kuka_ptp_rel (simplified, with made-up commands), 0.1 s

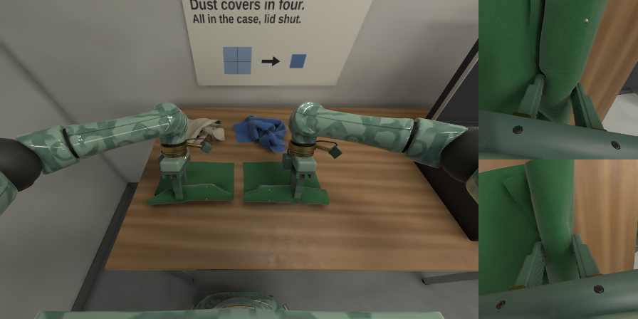R joints 84 33 -94 90 135 -111 2, 427 -166 36, -43 0 -90, -90 0 43, 36. L joints 80 34 -89 89 135 -117 5, 426 174 33, -45 0 -90, -90 -1 45, 36. Torso joints 288. Base. Head 0 52. Camera 162 0 516, 62 0 -78, 0 -100 0

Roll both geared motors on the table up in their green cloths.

R: PTP_REL {A1 0.13, A2 -2.28, A3 -1.18, A4 -5.30, A5 5.17, A6 -3.33, A7 -1.12}
R: GRIP(29.9)
L: PTP_REL {A1 0.53, A2 -2.25, A3 -1.57, A4 -5.29, A5 5.15, A6 -3.12, A7 -0.89}
L: GRIP(29.8)
